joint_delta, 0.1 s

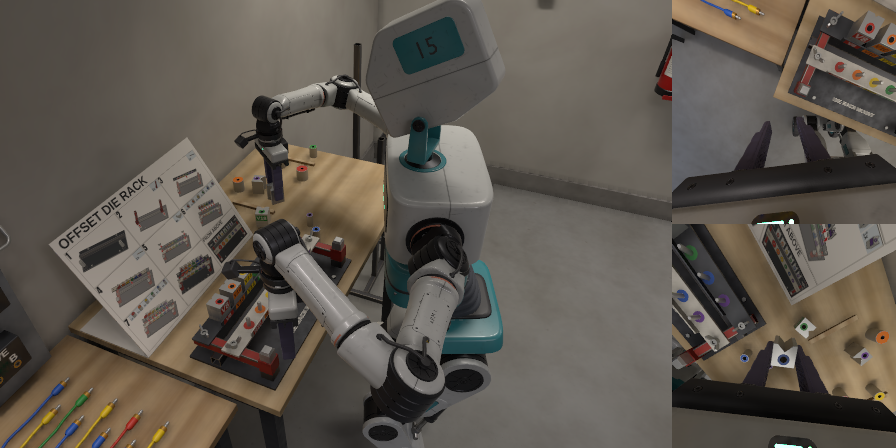R joints 96 49 -82 104 -84 101 24, 449 -233 141, 0 0 -100, 52 -85 1, 38. L joints 127 76 -103 122 -70 104 -122, 336 334 192, 0 0 -100, 18 -98 0, 47. Torso joints 312. Base. Camera 198 962 1004, 5 -77 -63, -100 -5 -1

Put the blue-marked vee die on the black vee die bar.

R519406500476522501734462 L500502500501499499499500 B500500500
